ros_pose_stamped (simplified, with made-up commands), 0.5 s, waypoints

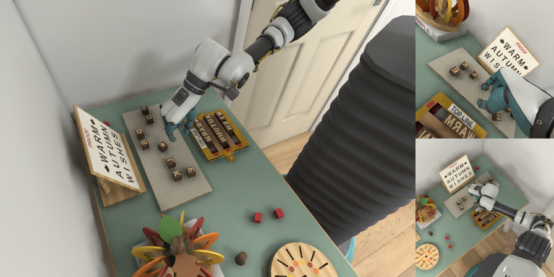R 409 -416 65, 0 0 -100, 99 -13 0, 14, tips 15 26 125, 15 68 126, 7 43 69, -10 39 63, -21 39 57. Base. Camera 707 -90 597, -50 -38 -78, -68 73 8
pose: {position: {x: 0.4093, y: -0.4162, z: 0.0648}, orientation: {x: -0.753, y: -0.658, z: 0.000, w: 0.002}}
gripper: {position: 0.0143}
thumb: {thumb_x: 0.0147, thumb_y: 0.0261, thumb_z: 0.1246}
index: {index_x: 0.0154, index_y: 0.0677, index_z: 0.1256}
middle: {middle_x: 0.0067, middle_y: 0.0432, middle_z: 0.0691}
ring: {ring_x: -0.0099, ring_y: 0.0393, ring_z: 0.0628}
little: {little_x: -0.0214, little_y: 0.0390, little_z: 0.0572}
base: {forward: 0.0000, left: 0.0000, turn_left: 0.000}

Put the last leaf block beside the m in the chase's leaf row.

pose: {position: {x: 0.4529, y: -0.4434, z: 0.0621}, orientation: {x: -0.707, y: -0.708, z: 0.001, w: -0.002}}
gripper: {position: 0.0141}
thumb: {thumb_x: 0.0149, thumb_y: 0.0259, thumb_z: 0.1245}
index: {index_x: 0.0155, index_y: 0.0660, index_z: 0.1256}
middle: {middle_x: 0.0062, middle_y: 0.0431, middle_z: 0.0728}
ring: {ring_x: -0.0099, ring_y: 0.0403, ring_z: 0.0657}
little: {little_x: -0.0214, little_y: 0.0391, little_z: 0.0599}
base: {forward: -0.0001, left: -0.0002, turn_left: 0.001}
